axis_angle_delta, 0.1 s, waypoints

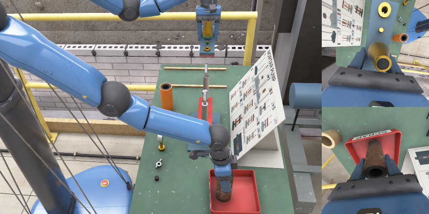R 662 -259 97, 17 -1 -99, 7 100 0, 54. L 647 267 328, -3 -25 -97, -99 12 0, 56. Base. Camera 521 -893 1048, -6 73 -68, 100 1 -8

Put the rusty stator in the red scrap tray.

right position: -0.1 0.0 0.1; rotation: 0.04 -0.84 -0.54 0.7; gripper: 8.0
left position: -0.1 0.0 0.3; rotation: -0.91 -0.41 -0.06 0.4; gripper: 4.1
base: 0.0 0.0 0.0
